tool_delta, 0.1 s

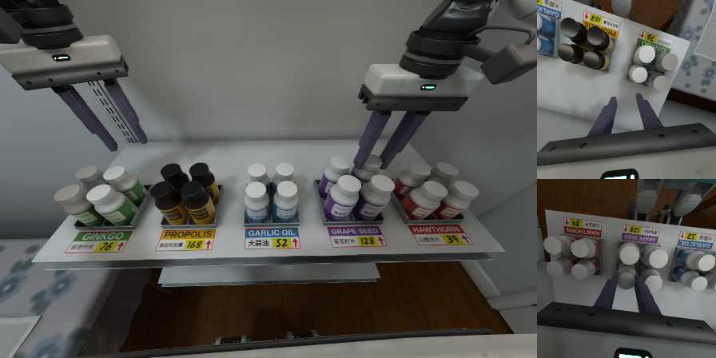R 208 245 268, 0 100 0, -100 0 2, 37. L -296 223 310, 0 100 0, -90 0 -44, 45. Base. Head -3 48. Camera 350, 0 74 67, 100 0 0

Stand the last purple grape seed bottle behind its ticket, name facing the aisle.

R500500506500500500515 L500500500 B500500500 E500500
